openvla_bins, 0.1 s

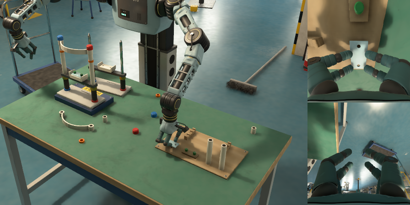R -697 -269 2111, 13 59 79, -94 -17 28, 29, tips 18 -23 131, 19 23 131, -19 23 131, -19 -22 131. L 69 183 1671, 0 85 53, -59 43 -69, 22, tips 19 19 108, 19 -19 108, -19 -19 108, -19 19 108. Base. Camera 1787, 0 -85 -52

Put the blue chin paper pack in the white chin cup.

128 128 128 128 128 128 68 128 128 128 128 128 128 128 128 128 128 128 128 127 122 126 128 130 129 17 128 128 128 128 128 128 128 128 128 128 128 128 128 128 128
